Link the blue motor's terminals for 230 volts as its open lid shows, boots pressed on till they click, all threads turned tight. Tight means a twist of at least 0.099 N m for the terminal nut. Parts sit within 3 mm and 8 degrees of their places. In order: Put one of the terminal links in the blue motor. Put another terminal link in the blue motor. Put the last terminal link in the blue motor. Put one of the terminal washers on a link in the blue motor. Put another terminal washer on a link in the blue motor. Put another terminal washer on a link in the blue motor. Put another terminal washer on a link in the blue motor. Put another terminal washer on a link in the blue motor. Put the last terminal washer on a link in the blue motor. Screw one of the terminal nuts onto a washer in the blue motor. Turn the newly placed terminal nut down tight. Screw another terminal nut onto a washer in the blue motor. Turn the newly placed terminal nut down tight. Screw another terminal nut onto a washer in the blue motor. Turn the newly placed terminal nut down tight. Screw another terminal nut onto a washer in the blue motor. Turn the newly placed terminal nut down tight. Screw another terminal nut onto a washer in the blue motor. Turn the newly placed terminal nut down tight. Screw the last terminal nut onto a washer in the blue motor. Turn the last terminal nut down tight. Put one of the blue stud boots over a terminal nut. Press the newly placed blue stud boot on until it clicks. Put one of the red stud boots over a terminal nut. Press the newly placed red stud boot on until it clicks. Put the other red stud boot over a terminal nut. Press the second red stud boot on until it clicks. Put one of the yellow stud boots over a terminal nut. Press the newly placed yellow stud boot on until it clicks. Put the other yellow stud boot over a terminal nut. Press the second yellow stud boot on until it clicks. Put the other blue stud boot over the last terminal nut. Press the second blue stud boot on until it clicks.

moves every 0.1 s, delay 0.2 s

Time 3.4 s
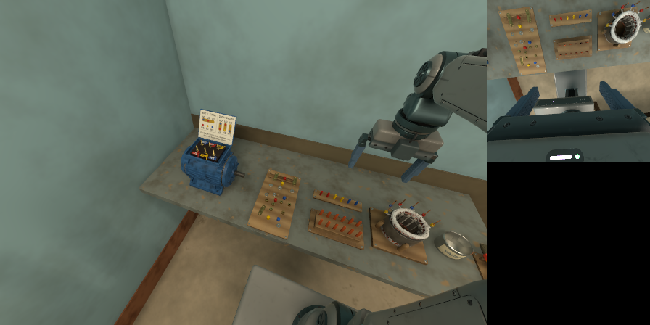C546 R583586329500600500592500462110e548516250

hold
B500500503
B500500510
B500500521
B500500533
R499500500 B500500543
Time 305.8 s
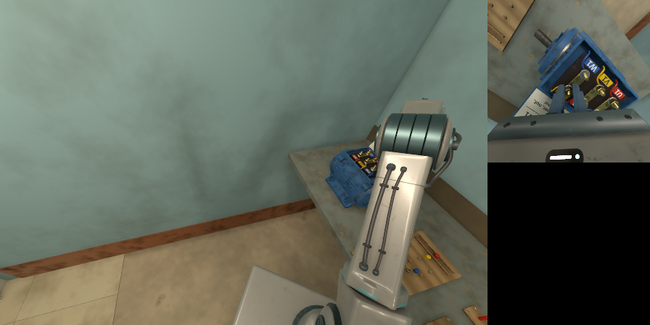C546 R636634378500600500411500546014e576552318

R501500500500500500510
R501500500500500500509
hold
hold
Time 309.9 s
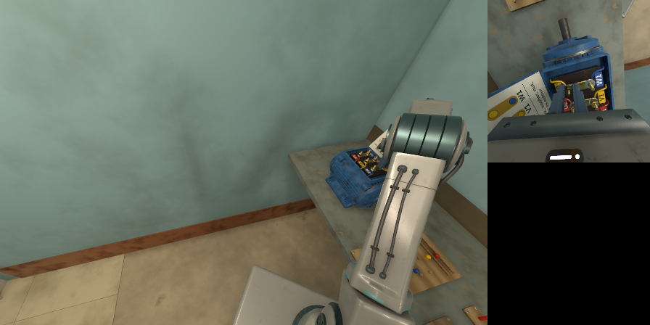C546 R636634378500600500400500494014e579551316

hold
R501499500501501500500
hold
hold
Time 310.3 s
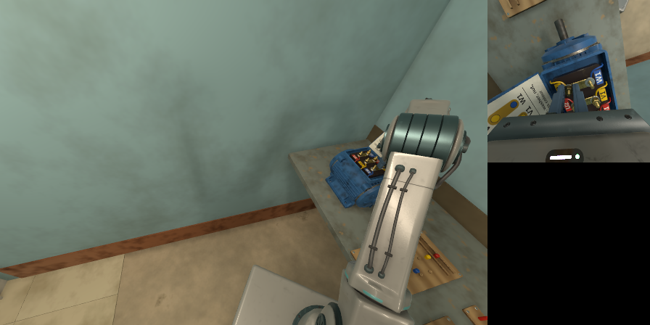C546 R636634378500600500400500502014e578551317

R501499500500505500500
R501499500500510500500
R501499500500512500500
R501499500500512499500
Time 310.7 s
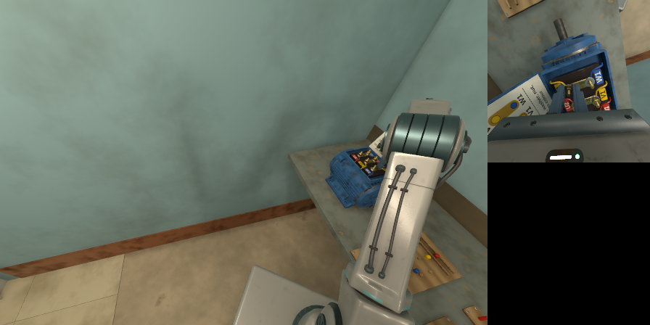C546 R636634378500600500400500506014e578551317

R501499500500508499500
hold
hold
R501499500500506500500
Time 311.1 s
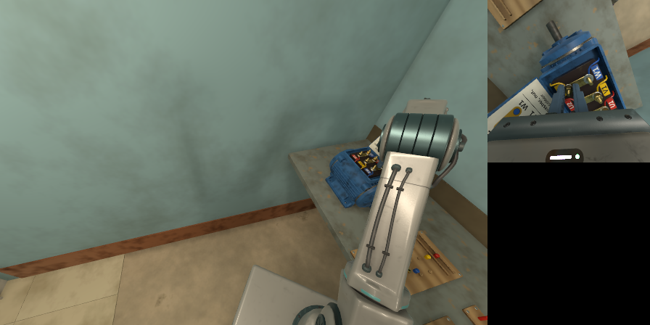C546 R636634378501600500402500519014e577551317

R501499500500511500500
R501499499500514500500
R501500499500513500500
R501500499500509500500
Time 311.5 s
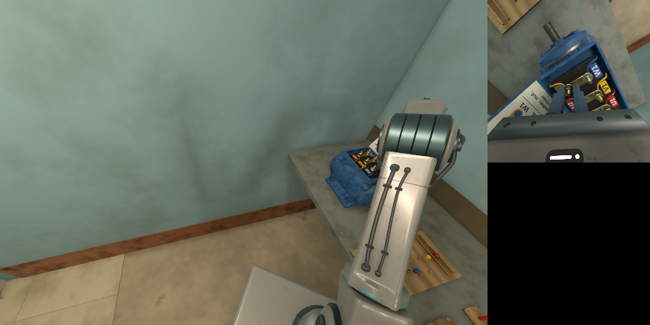C546 R636634378500600500404500529014e577552318

hold
hold
R501500500500500499510
R501500500500500499508
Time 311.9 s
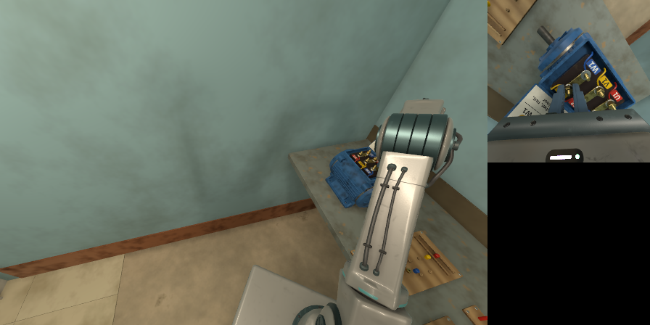C546 R636634378500600500408500538014e577552318

hold
hold
R500499499500497500500
R500499499500481500500
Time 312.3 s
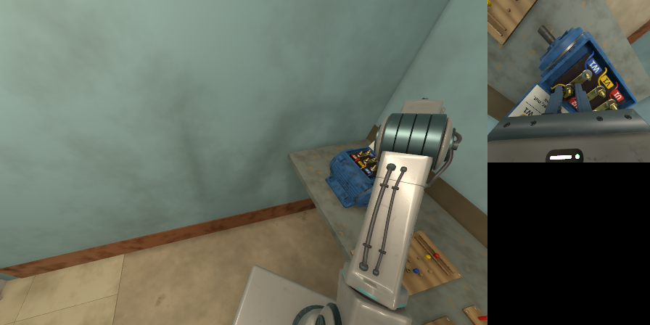C546 R637634378501600500408501539022e576552318

R500500500500463500500
R500501500499453500500
R500500500499451500500
R500500500500451501500
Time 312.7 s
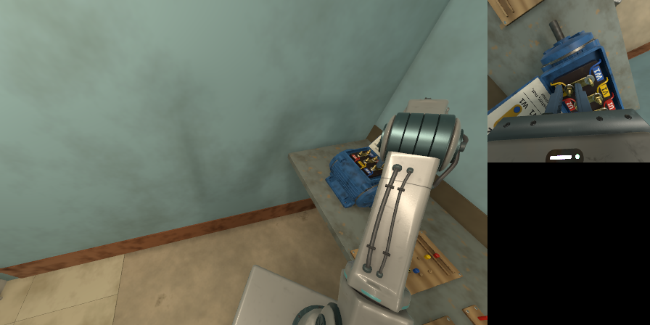C546 R637634378501600500400501496022e578551316

R500499500500454501478
R501500500500470500500
hold
hold
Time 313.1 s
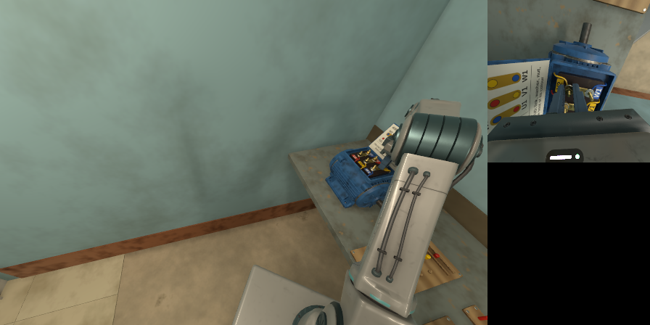C546 R636634378501600500419500441014e582550314

R500499500500501500500
R500499500500507500500
R500500500500514500500
R500500500500518500500
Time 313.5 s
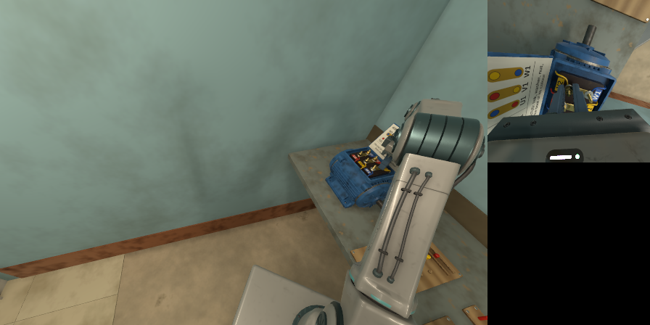C546 R637634378501600500418501442014e581550314

R500500501500518500500
R500500501500518500500
R500500500501518500500
R501500500501518500500
